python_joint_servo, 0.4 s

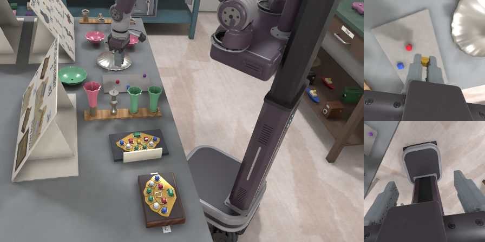R joints -23 7 15 120 0 38 23, 343 -69 333, 0 0 -100, 0 -100 0, 94. L joints 4 50 34 71 0 25 12, 496 222 90, 2 0 -100, 28 -96 1, 12. Torso joints 784. Base. Camera -296 1208 906, 32 -68 -66, -84 -52 13
right.servo_j([-0.402, 0.127, 0.256, 2.094, 0.000, 0.667, 0.402])
right.gripper.move(0.094)
left.servo_j([0.077, 0.872, 0.585, 1.238, 0.007, 0.430, 0.204])
left.gripper.move(0.012)
torso.move(0.784)
base.move(0.000, 0.000, 0.000)

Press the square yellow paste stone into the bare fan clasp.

left.servo_j([0.237, 0.580, 0.696, 1.527, 0.004, 0.331, 0.117])
left.gripper.move(0.000)
